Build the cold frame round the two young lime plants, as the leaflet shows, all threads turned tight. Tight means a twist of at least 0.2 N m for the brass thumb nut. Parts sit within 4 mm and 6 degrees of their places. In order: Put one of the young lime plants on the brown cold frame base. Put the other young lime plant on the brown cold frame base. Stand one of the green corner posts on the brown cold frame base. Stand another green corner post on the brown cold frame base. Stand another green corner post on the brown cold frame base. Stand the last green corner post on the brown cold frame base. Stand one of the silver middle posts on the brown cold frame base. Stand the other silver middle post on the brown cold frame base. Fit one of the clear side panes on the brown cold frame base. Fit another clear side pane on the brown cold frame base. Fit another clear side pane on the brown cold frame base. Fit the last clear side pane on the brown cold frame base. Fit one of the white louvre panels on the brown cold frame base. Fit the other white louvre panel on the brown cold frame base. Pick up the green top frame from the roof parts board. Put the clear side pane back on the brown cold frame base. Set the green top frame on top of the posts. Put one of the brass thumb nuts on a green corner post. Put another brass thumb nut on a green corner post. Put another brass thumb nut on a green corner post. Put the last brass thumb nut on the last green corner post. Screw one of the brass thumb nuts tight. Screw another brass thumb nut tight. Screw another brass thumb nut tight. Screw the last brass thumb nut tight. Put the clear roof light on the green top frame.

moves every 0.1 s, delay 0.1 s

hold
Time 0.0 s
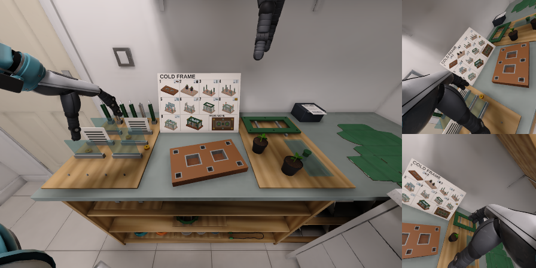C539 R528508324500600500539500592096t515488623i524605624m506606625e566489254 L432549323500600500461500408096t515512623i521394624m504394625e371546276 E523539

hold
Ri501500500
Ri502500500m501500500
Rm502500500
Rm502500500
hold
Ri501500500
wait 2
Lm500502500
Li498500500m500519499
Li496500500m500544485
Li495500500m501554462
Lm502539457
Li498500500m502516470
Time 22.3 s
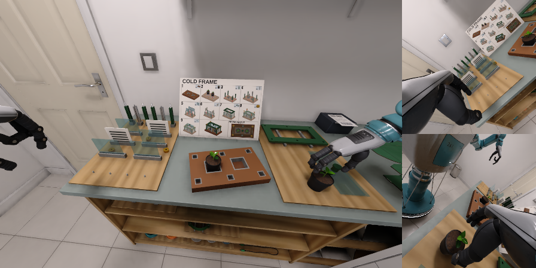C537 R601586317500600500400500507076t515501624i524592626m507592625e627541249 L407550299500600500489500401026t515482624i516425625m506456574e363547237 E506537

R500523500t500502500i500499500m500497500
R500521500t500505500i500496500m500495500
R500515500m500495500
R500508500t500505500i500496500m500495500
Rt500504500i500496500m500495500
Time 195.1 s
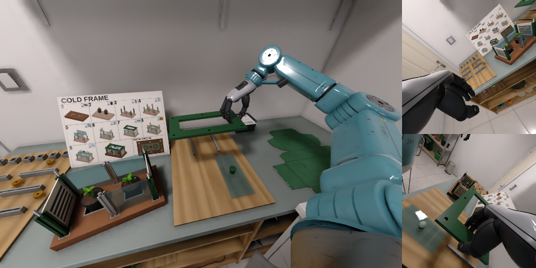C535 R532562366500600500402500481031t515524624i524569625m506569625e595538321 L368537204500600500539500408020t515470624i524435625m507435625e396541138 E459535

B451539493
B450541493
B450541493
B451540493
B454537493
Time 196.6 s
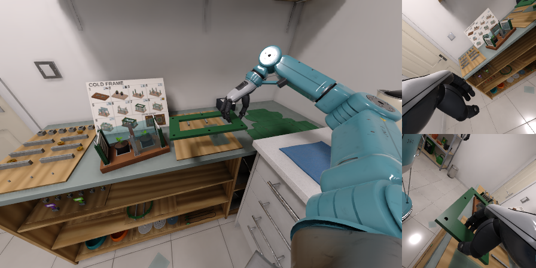C535 R532562366500600500402500481031t515524624i524569625m506569625e595538321 L368537204500600500539500408020t515470624i524435625m507435625e396541137 E459535

B501531498
B501536497
B501541497
B501546496
B501552496
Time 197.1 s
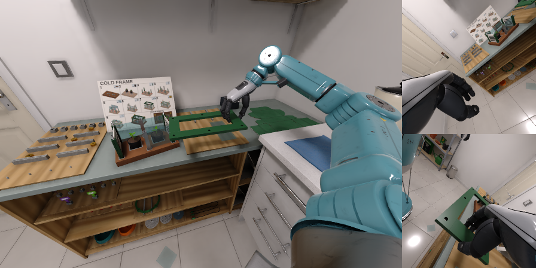C535 R532562366500600500402500481031t515524624i524569625m506569625e593538320 L367537204500600500539500408020t515470624i524435625m507435625e394541136 E459535

B501556496
B502560496
B502563495
B502566494
B502568494
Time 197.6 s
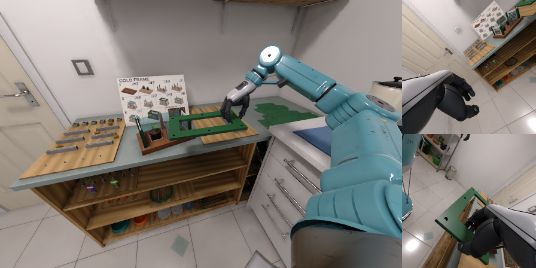C535 R532562366500600500402500481031t515524624i524569625m506569625e595538321 L367537204500600500539500408020t515470624i524435625m507435625e396541138 E459535

Rt503534488i497481494m500482493 B502570495
B502571495
B502572494
B502573494
B502572494
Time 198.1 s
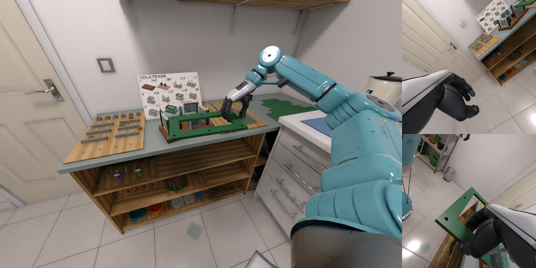C535 R532562366500600500402500481031t514524624i523569625m506569625e592538319 L367537204500600500539500408020t515470624i524435625m507435625e393541136 E459535

B502571495
B502569495
B502567495
B502565495
B502562495
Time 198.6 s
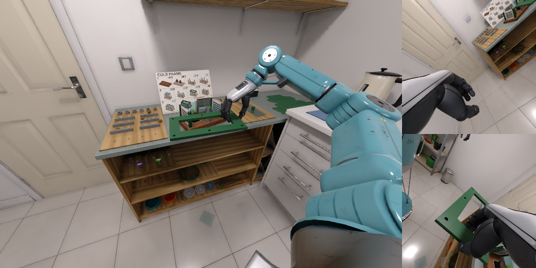C535 R532562366500600500402500481031t514524624i523569625m506569625e592538319 L367537204500600500539500408020t515470624i524435625m507435625e393541136 E459535

B502557495
B502553495
B501549496
B501544497
B501538497
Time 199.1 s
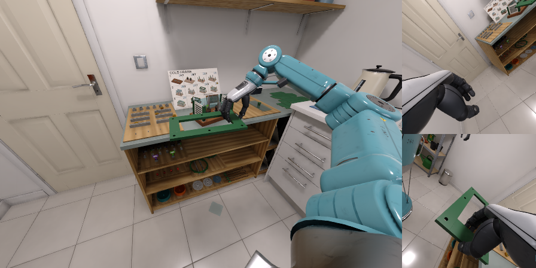C535 R532562366500600500402500481031t514524624i523569625m506569625e595538322 L367537204500600500539500408020t515470624i524435625m507435625e396541138 E459535

B501532497
B501526498
B501521499
B500515499
B500508499
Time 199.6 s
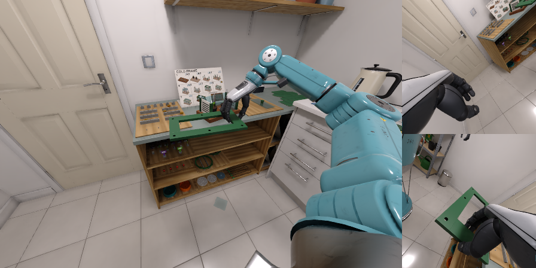C535 R532562366500600500402500481031t514524624i523569625m506569625e595538322 L367537204500600500539500408020t515470624i524435625m507435625e396541138 E459535

hold
hold
hold
hold
E500502
E495516
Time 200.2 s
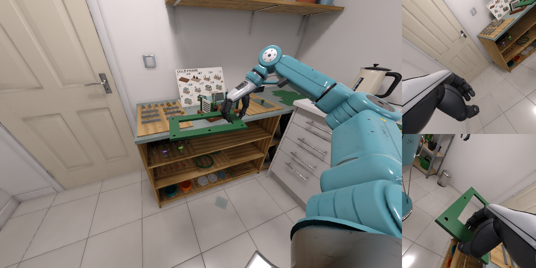C535 R532562366500600500402500481031t514524624i523569625m506569625e595538322 L367537204500600500539500408020t515470624i524435625m507435625e396541138 E459535

E487542
E479566
E477573
E482556
hold
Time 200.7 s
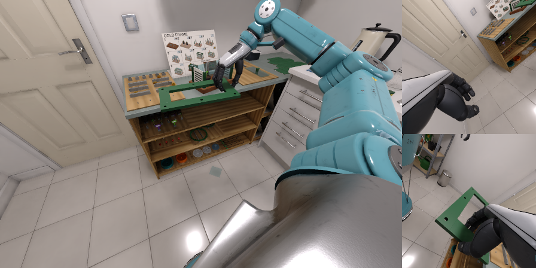C546 R524558370500600500403500475031t514524624i523569625m506569625e589534329 L369533198500600500545500411020t515470624i524435625m507435625e402537134 E456545

hold
hold
hold
hold
hold
R497505497500503501500
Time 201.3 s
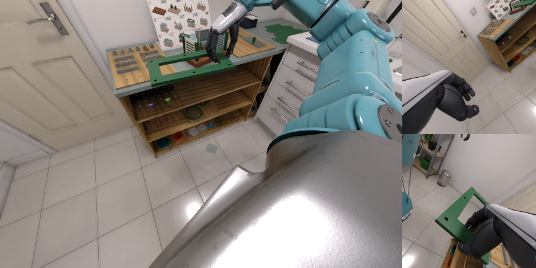C554 R517555373500600500404500470031t514524624i523569625m506569625e584531335 L371530194500600500549500413020t515470624i524435625m507435625e406534131 E453554

R493511495500507501500
R488517492500512500500
R485521489500515501500t505534488
R483525487499517501500
R482527486499518501500
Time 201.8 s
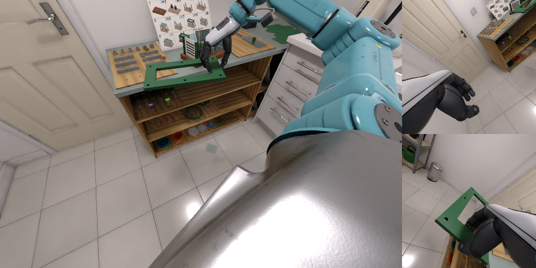C554 R511563369500600500401500489031t514524624i523569625m506569626e588533333 L371530194500600500549500413020t515470624i524435625m507435625e406534131 E453554

R481528486500519501500
R481528486500519501500
R482528486500519501500
R483529487500518501500
R485528487500518501500
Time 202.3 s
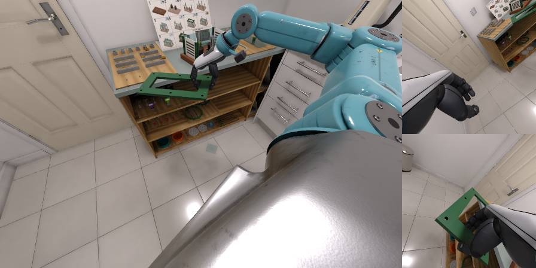C554 R501578362501600500403501523031t515523624i523569625m506569625e591536331 L371530194500600500549500413020t515470624i524435625m507435625e406534131 E453554

R487529486500519501500
R489529486501519501500
R490529487500519501500
R492529487500518502500
R495531487499518501500
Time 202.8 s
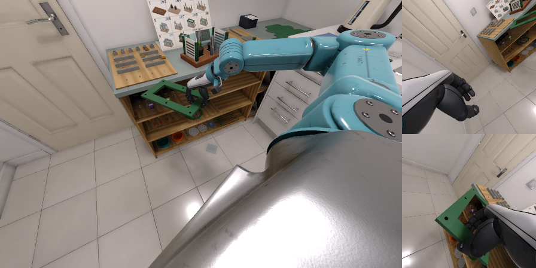C554 R495594355501600499416501554031t515523624i523569625m506569625e588537333 L371530194500600500549500413020t515470624i524435625m507435625e406534131 E453554

R497534486498517500500
R499538486498517499500
R502540486497517499500e480506511
R506540486497517499500e480507510
R509540487497516499500e481507509
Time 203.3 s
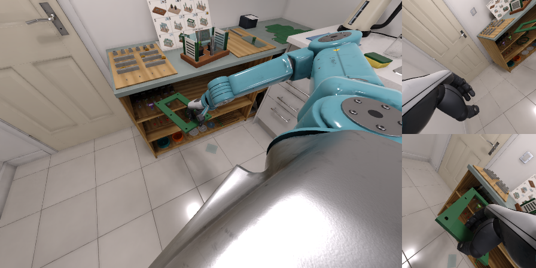C554 R495614347502600495436505577031t515523624i523569625m506569626e580540338 L371530194500600500549500413020t515470624i524435625m507435625e406534131 E453554

R511540487497516498500e482511508
R513539488497516498500
R514540487497516499500
R514539488497516499500
R514539487497516499500t502534488
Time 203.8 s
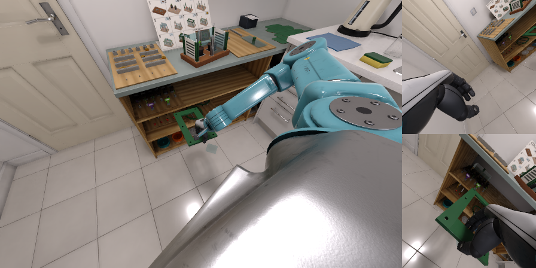C554 R501635340502599488461512591031t515523624i523569625m506569625e571546342 L371530194500600500549500413020t515470624i524435625m507435625e406534131 E453554

R514539488497516498500
R513538488497515498500
R512533489497513499500e484517500
R510528491498511499500e486515499
R507520494499508499500
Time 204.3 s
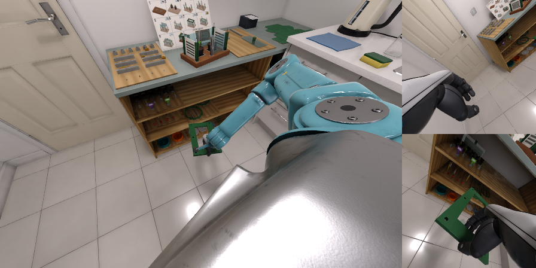C554 R507653334501598481485519597031t514524624i523569625m506569626e563556343 L371530194500600500549500413020t515470624i524435625m507435625e406534131 E453554

R505514495500506499500
R503507498
R501502499
hold
hold
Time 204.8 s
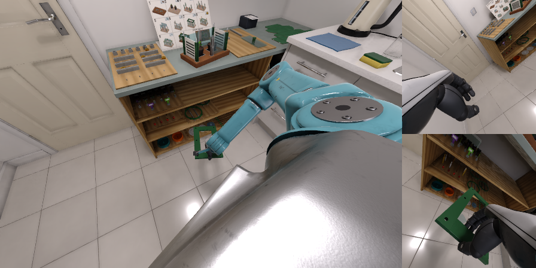C554 R510660332501598480494520598031t514524624i523569625m506569626e560560342 L371530194500600500549500413020t515470624i524435625m507435625e406534131 E453554

Re503503498
Re510508495
Re515512491
Re516513490
R500499500501500500500e515513489
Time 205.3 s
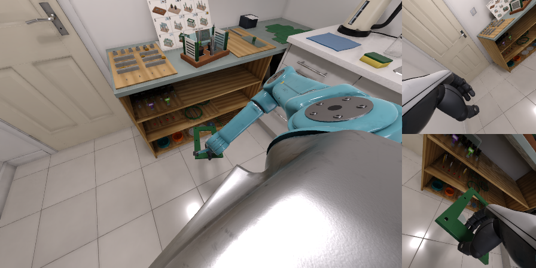C554 R510660332501598480494520598031t514524624i523569625m506569626e564563340 L371530194500600500549500413020t515470624i524435625m507435625e406534131 E453554

Re514513489
Re513512488
Re513512488
Re512513487
R500500500e512513487
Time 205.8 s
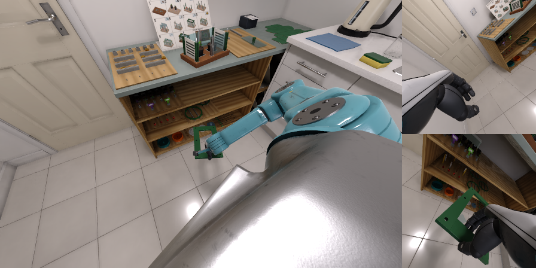C554 R510660332501598480494520598031t514524624i523569625m506569626e571570334 L371530194500600500549500413020t515470624i524435625m507435625e406534131 E453554

Re511513486
Re511514485
Rt504533488m499481491e510515484
Re510515482
Re509516480
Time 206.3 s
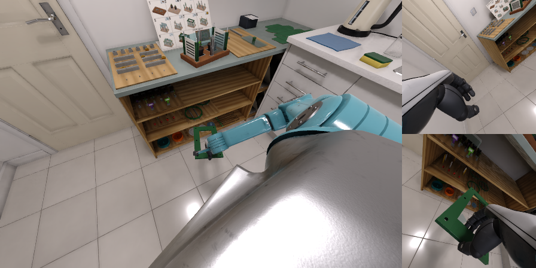C554 R510660332501598480494520598031t514524624i523569625m506569625e577576327 L371530194500600500549500413020t515470624i524435625m507435625e406534131 E453554

Re509517479
Re508518477
Re505514481
hold
hold
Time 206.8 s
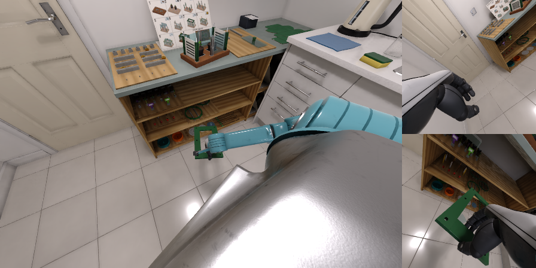C554 R510660332501598480494520598031t515523624i523569625m506569625e581585316 L371530194500600500549500413020t515470624i524435625m507435625e406534131 E453554

R500500501
R500499501501500500500
hold
R500501499501501500500
R501508496500503500500
R502515492499506501500
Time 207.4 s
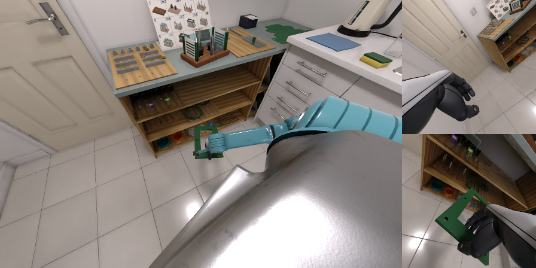C554 R510660332501598480495520598031t515523624i523569625m506569625e581585316 L371530194500600500549500413020t515470624i524435625m507435625e406534131 E453554

R504522488498509501500
R505529484497511501500
R506535482497514501500
R506538480496515502500
R506539479496516502500
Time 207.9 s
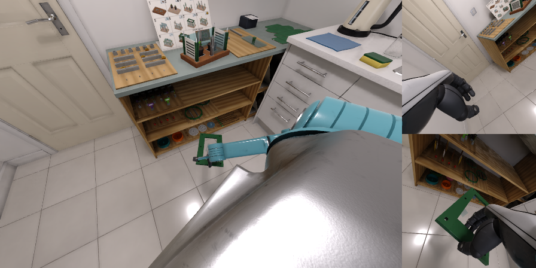C554 R512673325496597476511525596031t515523624i523569625m506569625e579592308 L371530194500600500549500413020t515470624i524435625m507435625e406534131 E453554

R506539480497516502500
R506540480497516502500e489516479
R506540479496515501500
R507539479496515501500
R507538479496515502500
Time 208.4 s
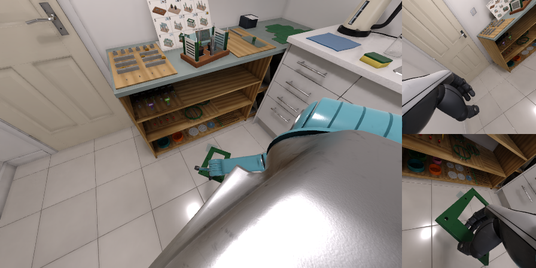C554 R514692315485595471535532588031t515523624i523569625m506569625e573601296 L371530194500600500549500413020t515470624i524435625m507435625e406534131 E453554

R507539479497516502500
R506537480497515501500
R505532483497513501500
R504526487498510501500
R503519490498508500500
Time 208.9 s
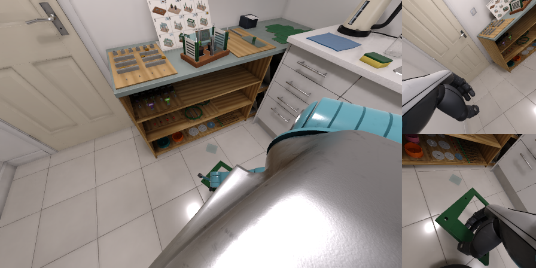C554 R517712304474592469556540573031t515523624i523569625m506569625e564608285 L371530194500600500549500413020t515470624i524435625m507435625e406534131 E453554

R502511494499505500500
R501505497
hold
hold
hold
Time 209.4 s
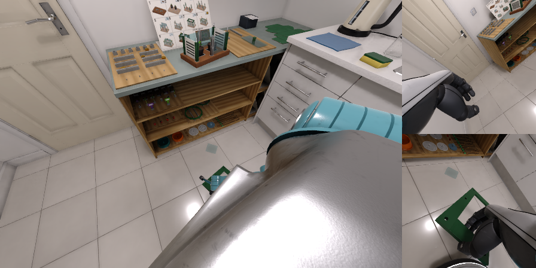C554 R518720300470590469562543565031t515523624i523569625m506569625e559609283 L371530194500600500549500413020t515470624i524435625m507435625e406534131 E453554

R500502500500500499500 L500503500
R501507500e498508495 L499508501e500506500
R501513499500500499500e499515490 L499514501e499512501
R502519499e499521488 L499520501e499519501
R500523500e495523489 L499524501500500499500e500521500
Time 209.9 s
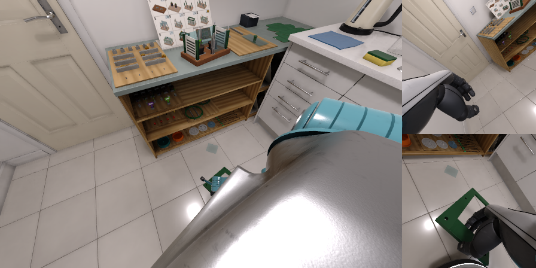C554 R520720298471590469563543565031t515523624i523569625m506569625e560608279 L372530193500600500549500413020t515470624i524435625m507435625e408533130 E453554

R501527500t502533488m500482492e491524490 L499528500e503522498
R501525499e493523492 L499526500e502522499
R500521500e496521494 L500522500e501521500
R500520500501500499500e497520494 L500521501e501519500
R500521500e496521494 L500522500499500500500e502519500
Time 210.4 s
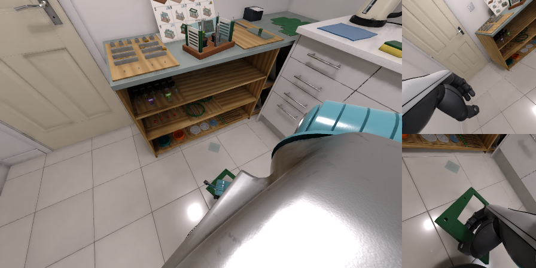C554 R524721294471590469563543565031t514523624i523569625m507569625e561609271 L376532189501600500549500413020t515470624i524435625m507435625e413533125 E453554

R500520500e497521494 L500520500e500520501
R500520500e497520495 L500520500e501519501
R500521500e495520495 L500521500e504518499
R500520500e496520495 L500521500e504518499
R500519501e497520495 L500520500e504518500
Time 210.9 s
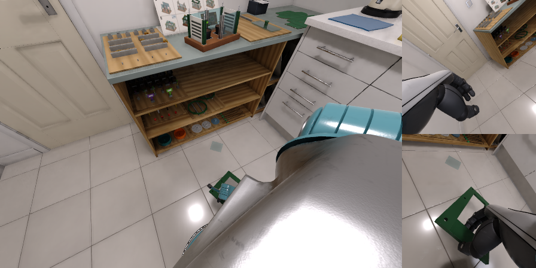C554 R529721290471591469563542565031t514523624i523569625m507569625e564608264 L381531185500600499549499413020t515470624i524435625m507435625e419531121 E453554

R500520500e495520494 L500521499e505518499
R500520500e494520494 L500520499e506517499
R500521501e493520494 L500520499e508515499
R500521501e493520493 L501521500e509515499
R499520500e492520492 L501521499e510515499
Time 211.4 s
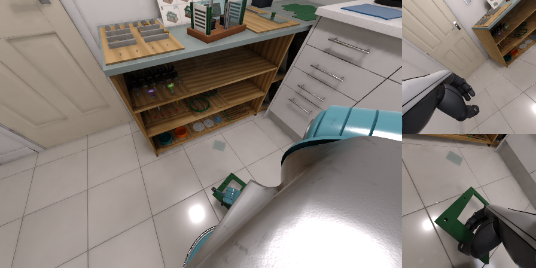C554 R534720285471590469563543565031t514523624i523569625m507569625e566606257 L386530180500600499549499413020t515470624i524435625m507435625e427527115 E453554

R499517501e493518490 L501517499501500500500e509514500
R498512501e494515488 L501512499e507511501
R499507502501500500500e493509489 L501506499e507504500
Rt504533488e493503493 L501501499500500501500e506499499
L501500499
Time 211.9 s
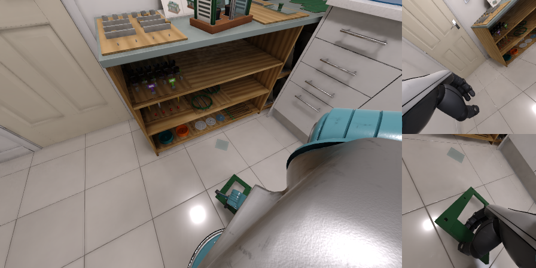C554 R537717282471590469563543565031t514524624i523569625m507569625e567605248 L390527175500600500549500413020t515470624i524435625m507435625e435524112 E453554

R500500500 L500502500500500500500
hold
L500500500
B501499500
B506498500
B516496500
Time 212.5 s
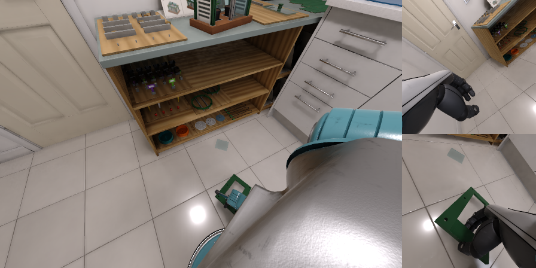C554 R537717282471591469562542566031t514523624i523569625m507569625e566605248 L390527175499600500549500413020t515470624i524435625m507435625e436523111 E453554

B528493500
B539490500
B548488499
B554486499
B559485500
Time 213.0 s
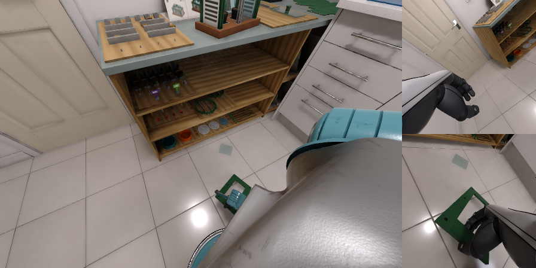C554 R537717282471591469562542566031t514523624i523569625m507569625e566605248 L390527175499600500549500413020t515470624i524435625m507435625e436524112 E453554

Rt505533488 B562484500
B563484499
B561485499
B556486500
B550487500
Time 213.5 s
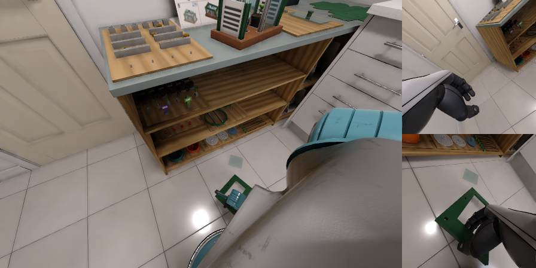C554 R537717282471591469562543565031t515523624i523569625m507569625e566605248 L390527175500600500549500413020t515470624i524435625m507435625e436523111 E453554

B542489500
B533492500
B522495500
B510497500
hold
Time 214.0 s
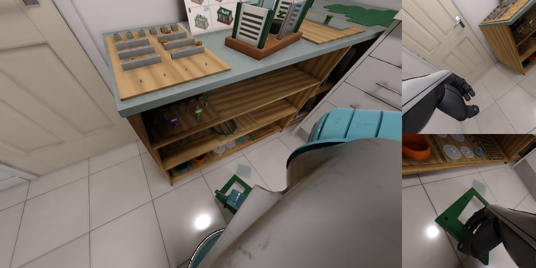C554 R537717282471591469563543565031t515523624i523569625m507569625e566605248 L390527175500600500549500413020t515470624i524435625m507435625e436523111 E453554

hold
hold
hold
hold
R500506500e499502508
